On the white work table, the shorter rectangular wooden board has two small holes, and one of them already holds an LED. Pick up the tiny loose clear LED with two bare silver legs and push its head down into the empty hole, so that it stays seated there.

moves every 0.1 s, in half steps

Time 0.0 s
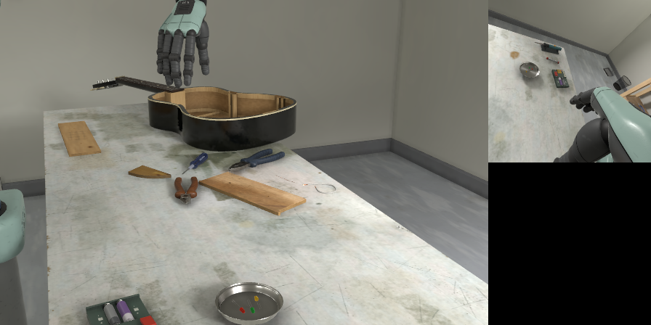C518 R478540503506600498475500403096t515488623i521606624m504606625r487607622l472604602e385476520

hold
Rm500498500
Ri498500500m500481499r500489501l500498501
Ri496500500m500456485r500458494l502476507
Ri495500500m502446462r502437467l506446496
Rm502461457r503452448l507440467
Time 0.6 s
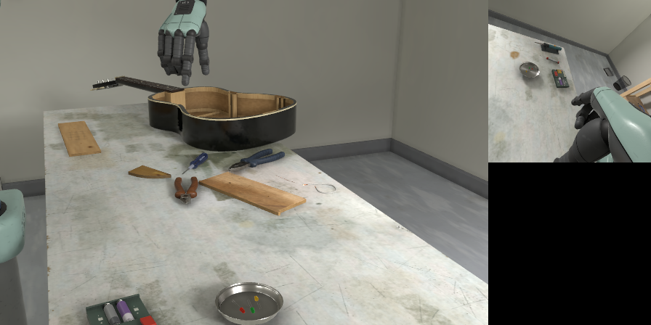C518 R478540503506600498475500403075t515488623i516605624m505551597r489548600l476560604e385476520

Ri498500500m502485471l504464455
Rm501496488l501491467
Rm500499494l500501488
Rt500501500i500499500m500500496r500501495l501501494
R504500500499486503500t500512501i500489501
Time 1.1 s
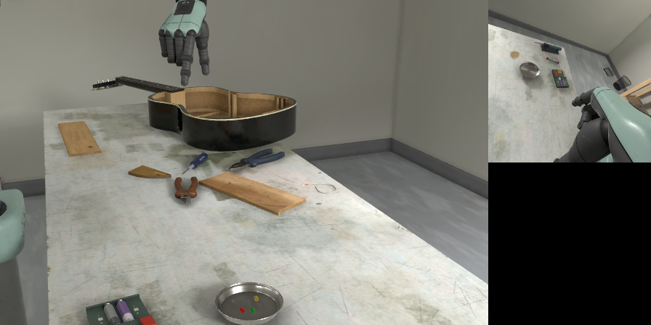C518 R478540503506600498475500403069t515489623i515604624m506543575r490540568l479539561e385476520

R513498498497464508500t500515501i500487501r500500497
R525502497495444513500t500513498i500485494
R539508495494434516500t500511492i500486486
R556518493493430514500t501512484i501488484
R574526492493430514500t501510486i501490490
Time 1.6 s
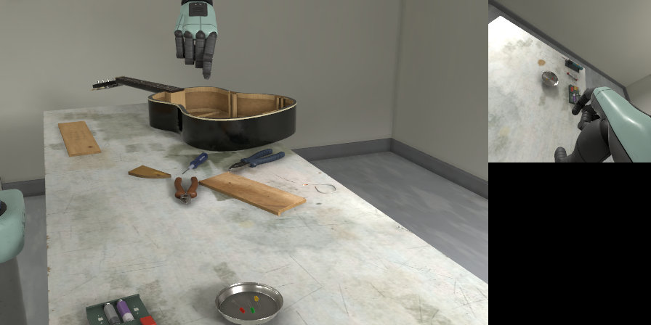C518 R485541502498600496514496401033t516513612i516578610m506544575r490540566l479539559e385476518

R589536491491430513500t500511491i501490496
R600544488491430513500t501511496i501491499
R611550487488428512500t501511499i501489500
R619558485487428510500t501509499i501495500
R626562486489430510500i501495500
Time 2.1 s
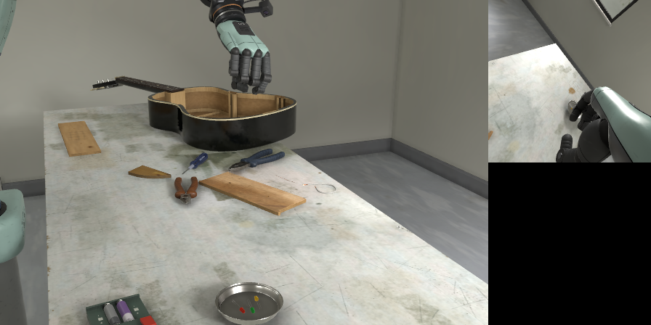C518 R506551499492599486560494421010t517529606i518565608m506544575r490540566l479539559e396480518

R627566484488432508500t500503500i500499500
R627566484488434508500t500498499i501494498m500500499r500500499l500501499
R627568484487436506500t500499500i500499500m500500499r499500500l500501500
R627570484487436506500t501503498i501495498r500500499
R626572485486436504500t501511496i501491495m500500497r500500497l500500498
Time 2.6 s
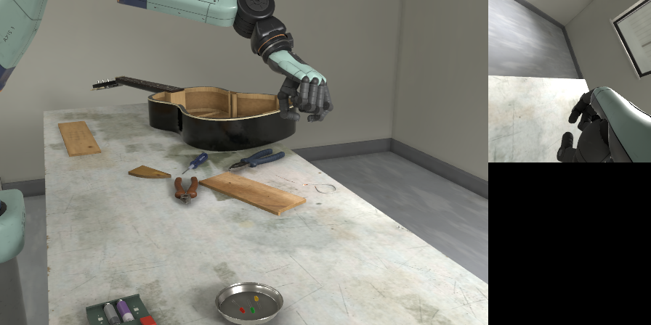C518 R532564496494597474590494456005t518532605i519559606m506544573r490540565l479540559e414491514

R626574485486436504500t500502500i500499500m500500501r500501500l500499500
R623574484486436502500t499498502i499505502r500500501
R623576484487434502500i499507503r500500502
R621576485487432500500
R617578484485432501500
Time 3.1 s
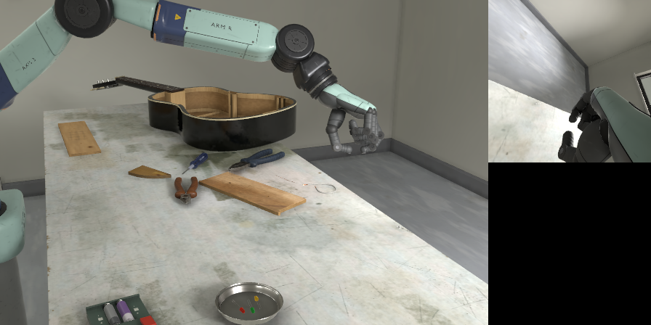C518 R557579493505593465600495501006t517532606i518562607m506544575r490540566l479539559e431509503

R608576484484430499500
R597574485484430499500
R585570484486428498500
R571564486485428496500
R556560487485430496500
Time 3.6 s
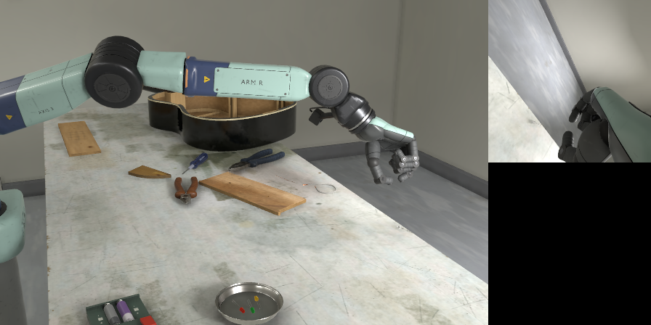C518 R575592490524589461587498549006t517532606i518562608m506544575r490540566l479539559e444537492

R538550486486436493500
R519540489488448494500
R506526490491464495500
R502514495496480497500
hold
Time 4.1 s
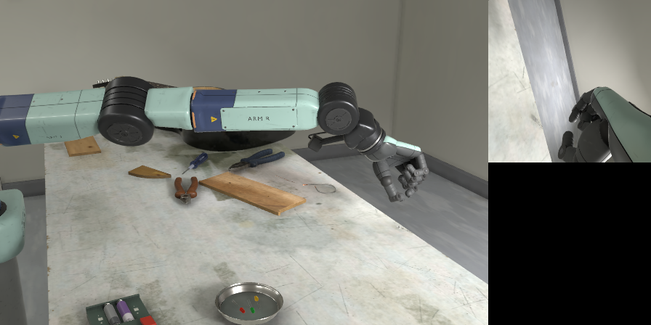C518 R579599489537586465569500573006t517532606i518562608m506544575r490540566l479539559e448555492

hold
hold
hold
R501520506497500499500
R499540512496500497500
R498558514
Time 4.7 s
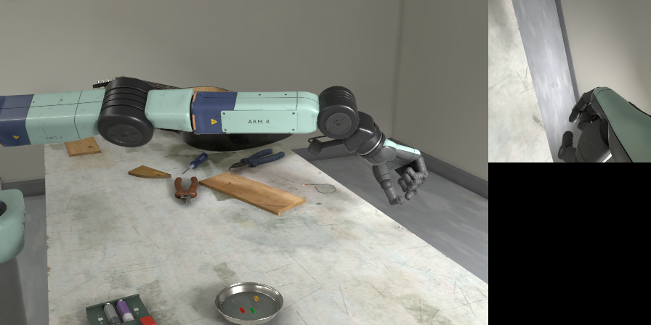C518 R580601490538585464568500573006t517532606i518562608m506544575r490540566l479539559e448555491

R497560512496500497500
R497556508
R500544504
R501528502
R501514502
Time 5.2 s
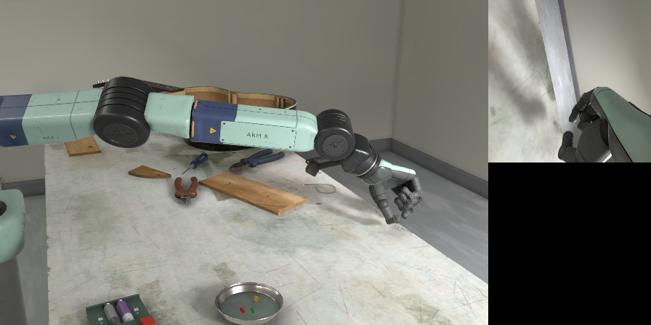C518 R579611491539584463568500573006t517532606i518562608m506544575r490540566l479539559e448555489

hold
hold
hold
hold
R496502502499500498500
R494504505
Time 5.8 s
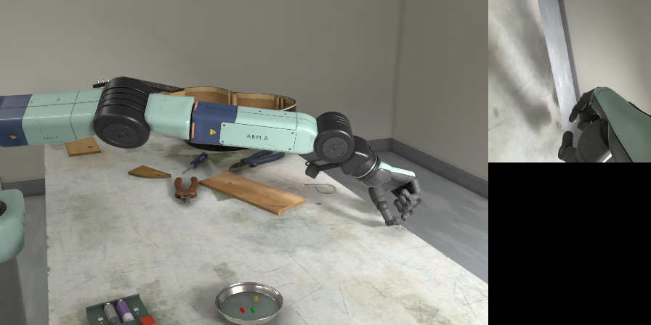C518 R579612491539584463568500573006t517532606i518562608m506544575r490540566l479539559e448555488

R491508504
R493510503
R496510500
R498510501
R500510500
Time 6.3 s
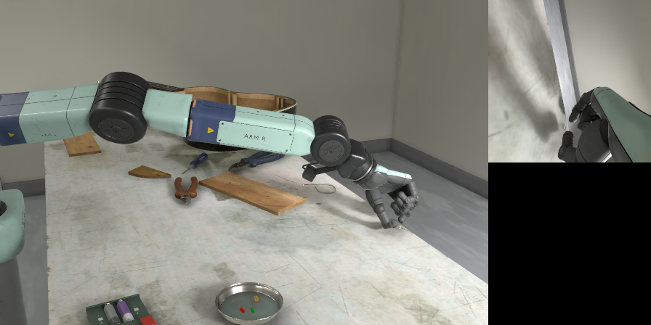C518 R578614492540584463568500573006t517532606i518562608m506544575r490540566l479539559e447552486

R500510500
R500508500
R500508500
R500508500
R500510500
R500500500
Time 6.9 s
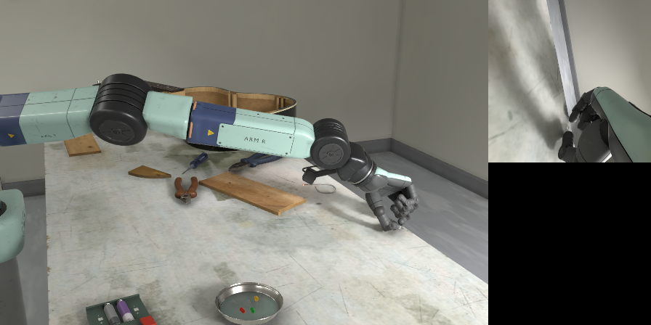C518 R578615492540584463568500573006t517532606i518562607m506544575r490540566l479539559e447553486

hold
Rt501499501i499500502
hold
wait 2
R500502500t500505500i501495500
hold
